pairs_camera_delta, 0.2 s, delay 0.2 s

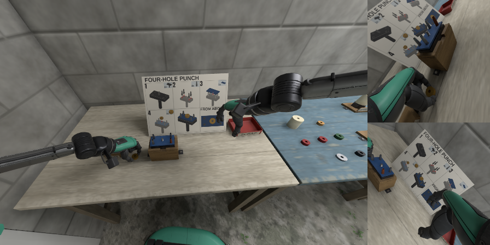R 164 14 461, 1 71 71, -41 -64 65, 65, tips 15 7 124, 24 87 125, 6 87 125, -10 40 66, -21 39 60. L -223 153 558, 1 71 70, -58 58 -57, 12, tips 16 -28 124, 15 -65 125, 7 -45 63, -10 -43 55, -22 -42 51. Base. Head 5 37. Camera 516, -1 -71 -70

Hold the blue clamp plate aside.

R: position x=+1 y=+0 z=-1 grip=+1 thumb thumb_x=+0 thumb_y=+0 thumb_z=+0 index index_x=+0 index_y=+0 index_z=+0 middle middle_x=+0 middle_y=-1 middle_z=+0 ring ring_x=+0 ring_y=+0 ring_z=-1 little little_x=+0 little_y=+0 little_z=+0 | L: position x=+0 y=+2 z=+2 rotation rx=+0.0 ry=-0.1 rz=+0.0 grip=-12 thumb thumb_x=+3 thumb_y=-18 thumb_z=-6 index index_x=+3 index_y=+18 index_z=-6 middle middle_x=+0 middle_y=+0 middle_z=+0 ring ring_x=+0 ring_y=+0 ring_z=+0 little little_x=+0 little_y=+0 little_z=+0 | base forward=+0 left=+0 turn_left=+0.0
